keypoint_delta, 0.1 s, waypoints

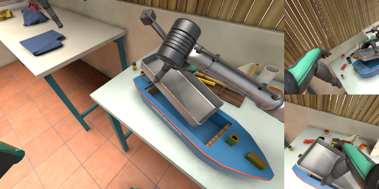R 83 289 354, -24 92 32, 78 -1 62, 96, tips 16 -19 120, 21 113 120, 4 111 123, -12 111 119, -28 106 101. L -235 125 483, 55 83 4, -72 50 -49, 96, tips 15 12 123, 21 -106 124, 4 -106 125, -13 -107 122, -28 -104 102. Base. Head 18 40. Camera 466, -4 75 66, 100 5 0

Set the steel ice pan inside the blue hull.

R496500498506503504507497503t495524504i501479506m500486502r499489503l500500500 L500500499500500501500500501t500500500i500500500m500500500r500500500l500500500 B500500500
